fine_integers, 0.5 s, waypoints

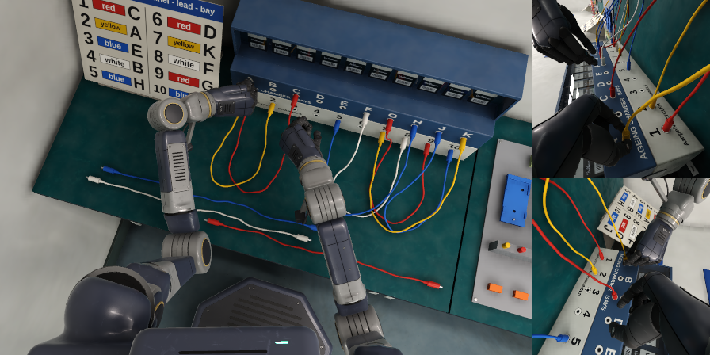R 557 25 157, 81 -18 -56, 24 97 4, 13, tips 15 27 124, 15 66 126, 6 43 74, -10 40 66, -22 39 59. L 627 195 131, 82 -1 -57, -1 100 -4, 3, tips 16 -35 124, 16 -61 127, 6 -45 63, -11 -43 56, -22 -42 51. Base. Camera 148 -10 1148, 27 9 -96, 29 -96 -1
55686,2529,15746,2906,21504,-985,1274,1480,2693,12438,1506,6642,12576,583,4292,7386,-980,4021,6573,-2166,3941,5946,62686,19540,13135,-323,21783,-359,305,1551,-3487,12381,1593,-6092,12686,637,-4493,6257,-1053,-4316,5570,-2180,-4214,5089,0,0,0

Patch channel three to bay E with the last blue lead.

54813,2234,15623,4302,21285,-1860,1264,1494,2646,12447,1478,6662,12568,618,4313,7376,-981,4032,6574,-2105,3940,5873,58634,20623,15855,-2024,21546,597,1289,1534,-2743,12424,1493,-6758,12568,640,-4379,7123,-1043,-4112,6292,-2109,-3970,5621,-18,-5,0
